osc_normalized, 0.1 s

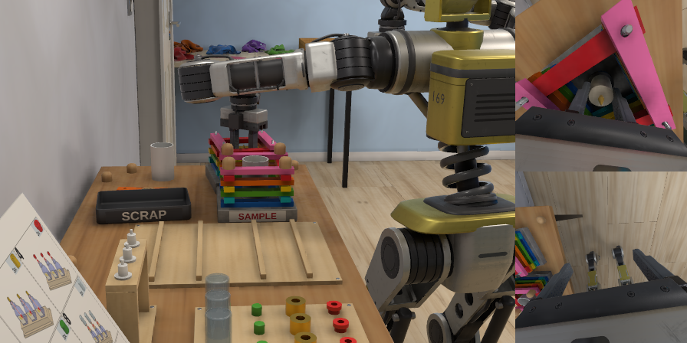R 402 -31 243, 0 0 -100, 0 -100 0, 110. L 416 344 62, 0 0 -100, -73 -68 0, 40. Base. Camera -1221 733 509, 93 -24 -28, -25 -97 1

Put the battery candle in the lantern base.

[0.000, 0.000, 0.000, 0.000, 0.000, 0.000, -1.00, 0.000, 0.000, 0.000, 0.000, 0.000, 0.000, 0.03, 0.000, 0.000, 0.000]
